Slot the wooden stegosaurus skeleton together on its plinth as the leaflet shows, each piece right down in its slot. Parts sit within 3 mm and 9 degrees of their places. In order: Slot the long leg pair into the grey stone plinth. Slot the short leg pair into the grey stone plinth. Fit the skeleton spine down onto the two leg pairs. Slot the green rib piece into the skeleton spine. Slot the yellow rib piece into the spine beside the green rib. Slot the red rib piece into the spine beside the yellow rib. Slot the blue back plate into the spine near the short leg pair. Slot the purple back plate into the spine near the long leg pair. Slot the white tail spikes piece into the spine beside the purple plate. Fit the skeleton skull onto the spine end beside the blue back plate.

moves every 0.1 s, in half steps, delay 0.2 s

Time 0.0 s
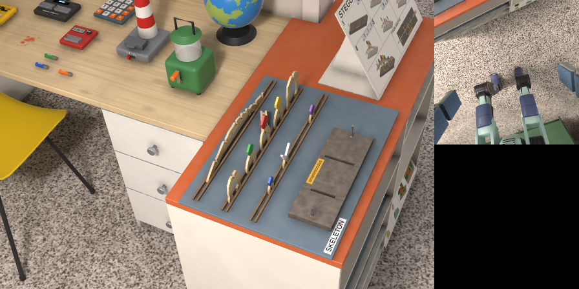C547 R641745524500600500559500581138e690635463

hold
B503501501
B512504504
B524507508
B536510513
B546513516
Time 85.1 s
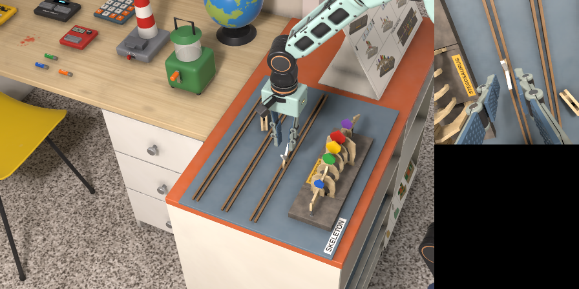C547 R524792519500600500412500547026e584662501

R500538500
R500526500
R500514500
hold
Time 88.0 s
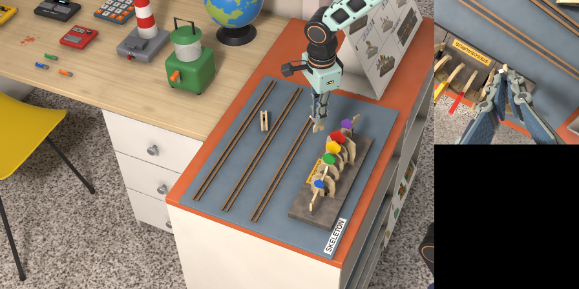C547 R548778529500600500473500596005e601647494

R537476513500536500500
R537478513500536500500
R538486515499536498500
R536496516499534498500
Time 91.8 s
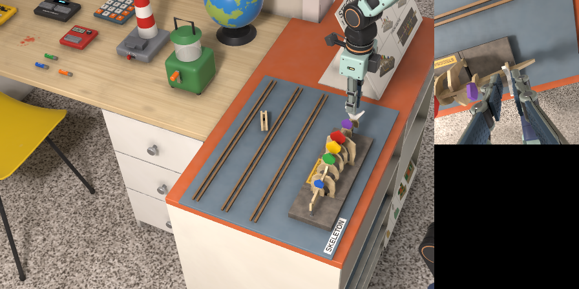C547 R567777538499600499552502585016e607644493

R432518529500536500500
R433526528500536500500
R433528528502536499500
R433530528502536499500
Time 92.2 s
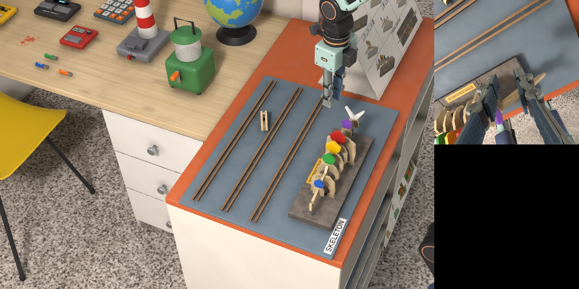C547 R551780545500600498576501565036e596651496

R433530528503536501500
R433532531501536502500
R433532531501534502500
R433532528503536501500
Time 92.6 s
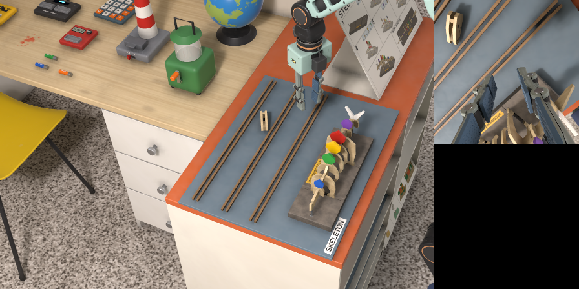C547 R538786551500600499589500545036e584662500

R435530527503536501500
R432528529501536502500
R436528529501534502500
R441528524503532501500
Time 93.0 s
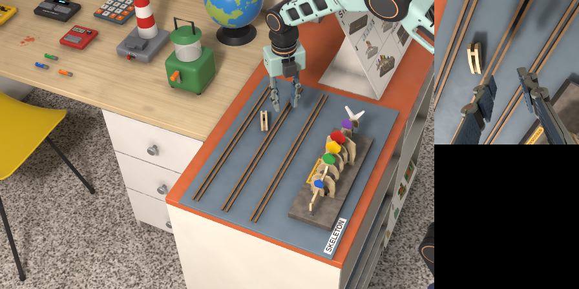C547 R523792557500600499598500519036e573676503

R451522519503524501500
R469514515501516502500
R485506510
R495502503
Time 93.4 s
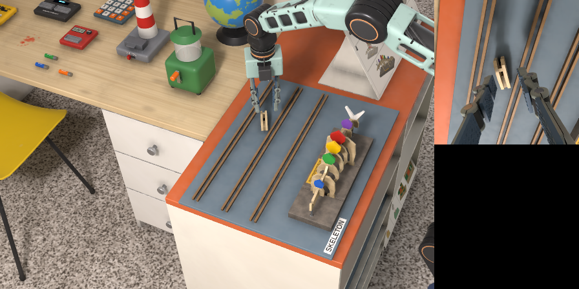C547 R512797561501600500600499500036e568689506

R499500498501500502500
hold
hold
R498518501500500500500
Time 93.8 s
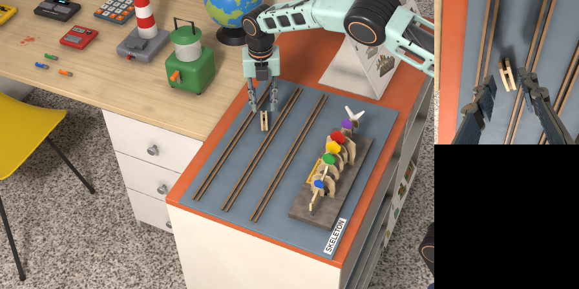C547 R512797561500600500600500499036e568689506

R498536501
R498544501500502500500
R498538501
R502522499
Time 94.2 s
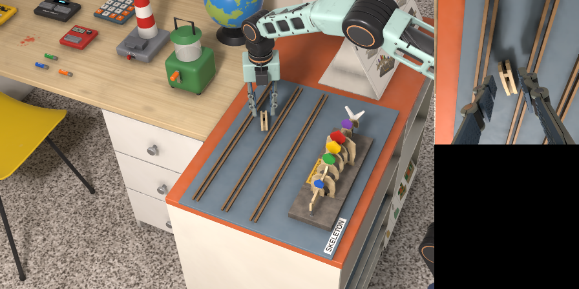C547 R511804562500600500600500498036e567693507

R501506502
hold
R500500500500500500464
hold
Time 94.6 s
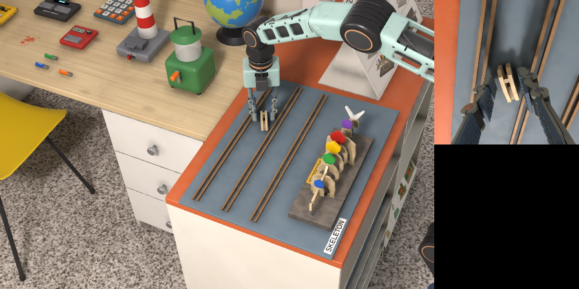C547 R511806562500600500600500498036e566695507

R500500500
hold
hold
hold
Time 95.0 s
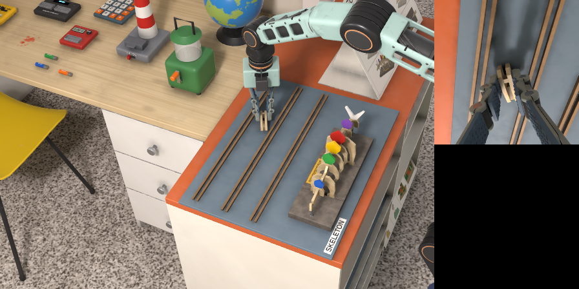C547 R511806562500600500600500498018e566695507

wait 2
R501484497
R502468490500502500500
R506460462500508500500
R512464432499514498500e499440443
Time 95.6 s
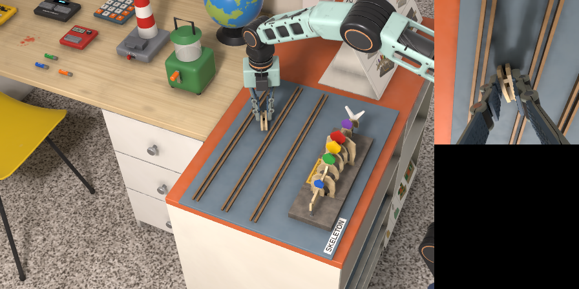C547 R511804561500600500600500498017e567692506

R515470413499518498500
R516478405499522498500
R517482403499522498500
R516482405499522498500
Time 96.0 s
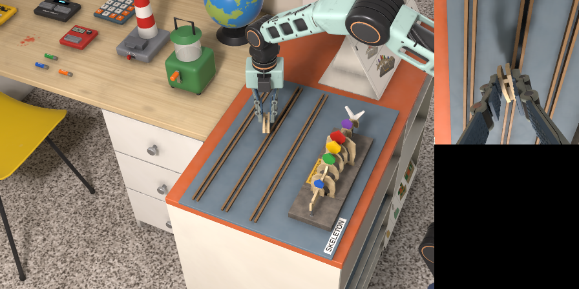C547 R514797546499600500599501486017e567678492

R515482404499522498500
R516482405499522498500
R516482405499522498500
R515484404499520498500
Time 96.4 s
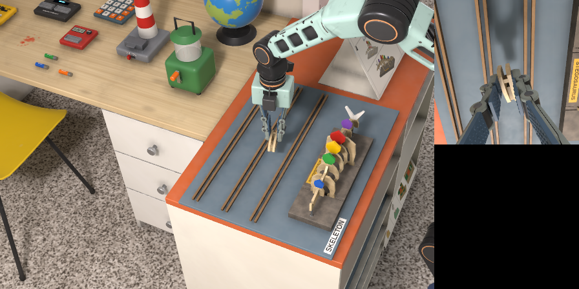C547 R518793524500600500595500469017e570667478

R517484403499520498500
R515482404500522500500
R515482404500522500500
R517482403499522498500
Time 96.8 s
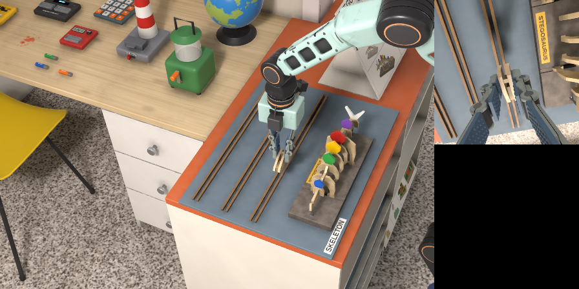C547 R522790503500600500589500454017e576660464

R515484404499522498500
R515484404497522499500
R515492408500520500500
R514504415500518500500
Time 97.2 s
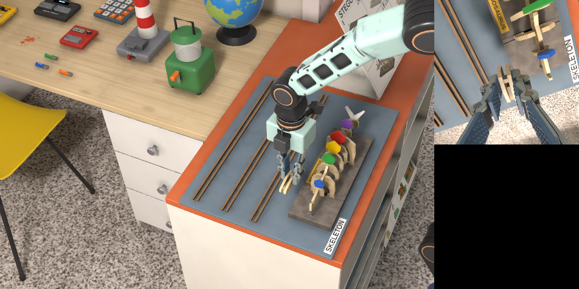C547 R526785479500600500578500438017e583655451

R509518440499512498500
R506526471499506498500
R502520490
R501508497498500501500
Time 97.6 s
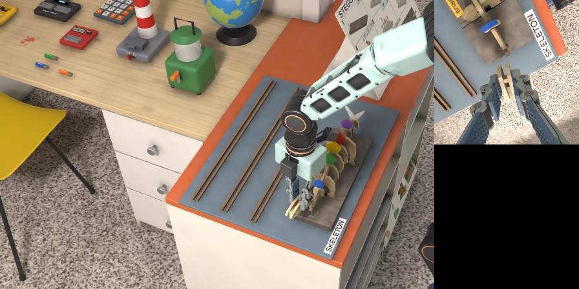C547 R529788466501600500572500431017e584655443

hold
hold
R508504507
R514506515
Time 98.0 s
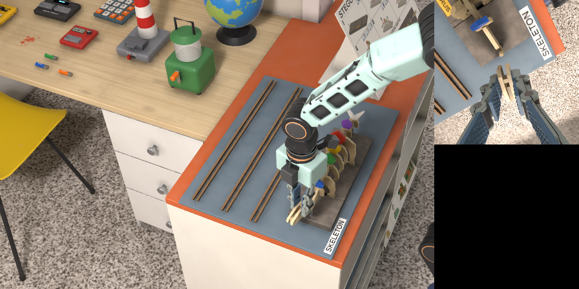C547 R529789465500600499572499430017e584655444

R511504514
R508502507
R507500501
R507500497
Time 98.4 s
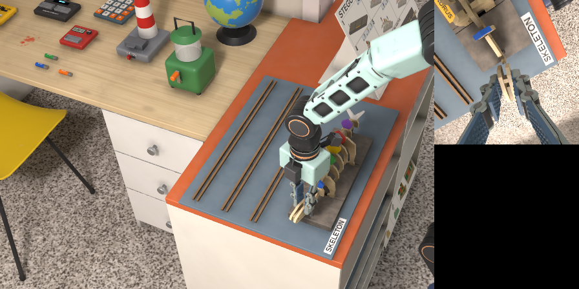C547 R531790468500600499572499430017e584655445

R505500497500492500500
R504500500500480500500
R505500502500472500500
R509500505500470500500
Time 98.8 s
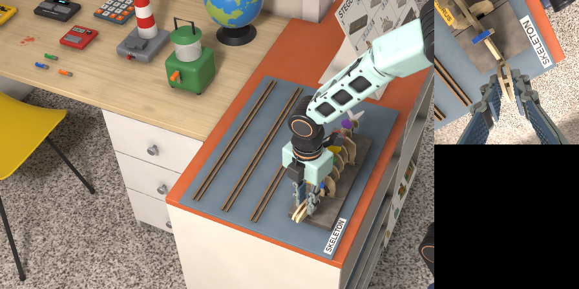C547 R532790468500600500575500434017e585654446

R511500513500476500500
R511500519500480500500
R511500519
R510502515
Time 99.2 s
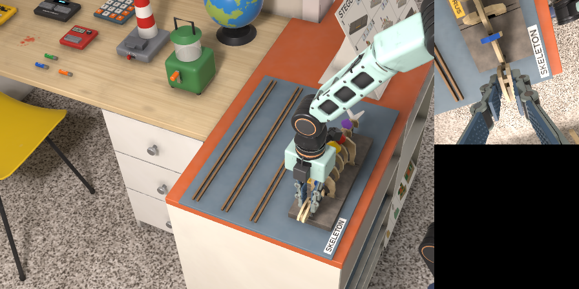C547 R534790470500600500587500450017e586652449

R504508509500500500500
R501514502
R500520500
R502520499
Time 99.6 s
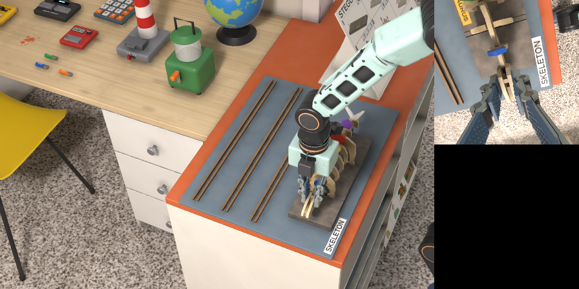C547 R536792472500600499588500453017e585653451

R502514499
R500504500
hold
hold
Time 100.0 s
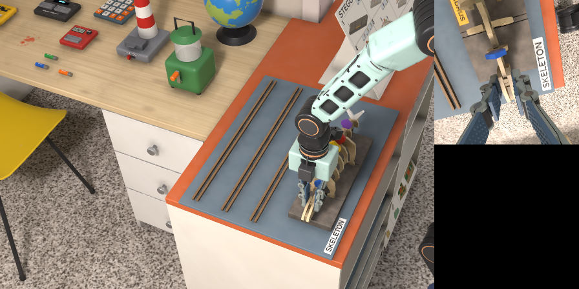C547 R536795472500600500588500453017e583654451

R500502500500500500511
hold
hold
hold
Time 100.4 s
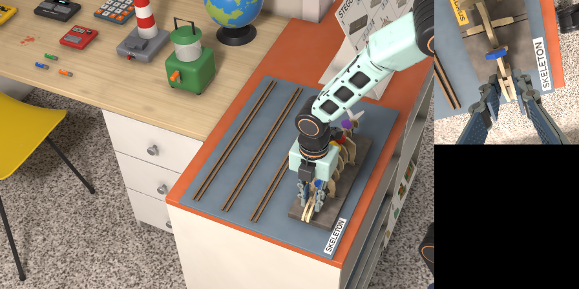C547 R536795472500600500588500453028e583654451

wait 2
R500486500
R500468500500500500540
R502446504500500500540
R503428507500500500540
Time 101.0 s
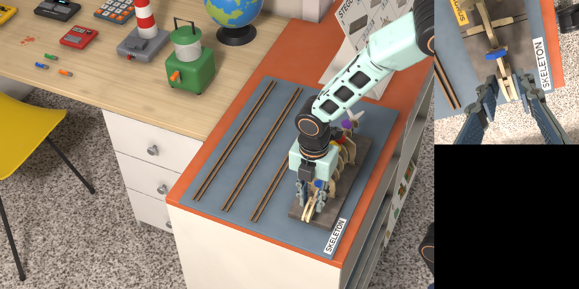C547 R536792472500600500588500453029e585652451

R511420517500500500540
R516420528500500500540
R519424535499500498540
R517432534501500497540
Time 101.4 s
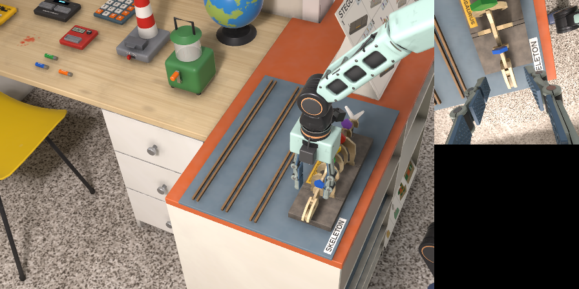C547 R538777475499600499588501453071e597644453

R512448525502500499540
R508468516502500499532
R504484509
R501496502499500498500
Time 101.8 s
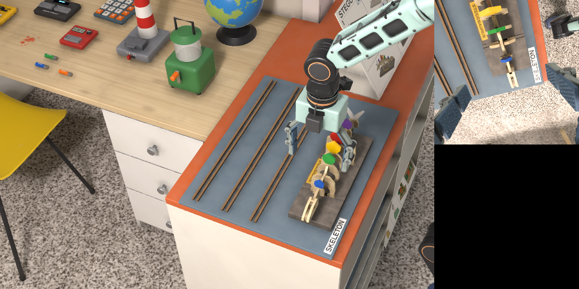C547 R541764481499600500588501453127e606640456

hold
hold
hold
hold
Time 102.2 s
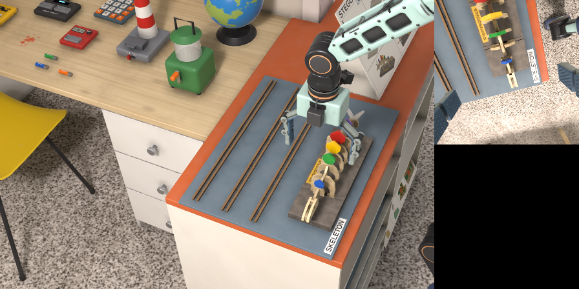C547 R541762482500600499588500453138e606640456

hold
hold
hold
hold
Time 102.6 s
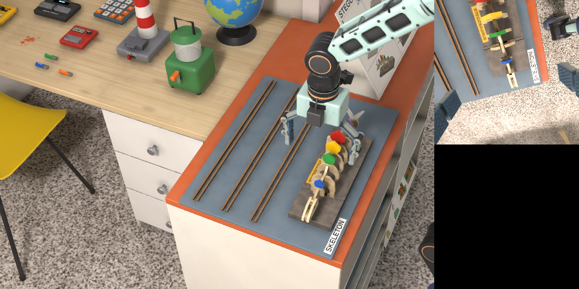C547 R541762482500600499588500453138e606640456

hold
hold
hold
hold
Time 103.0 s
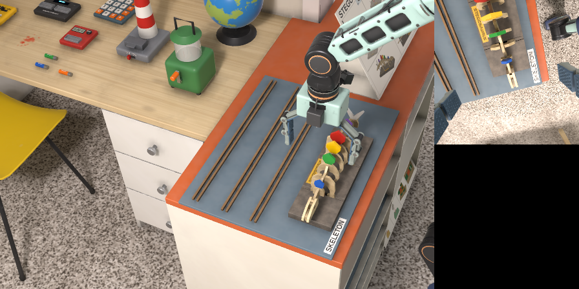C547 R541762482500600500588500453138e606640456

done
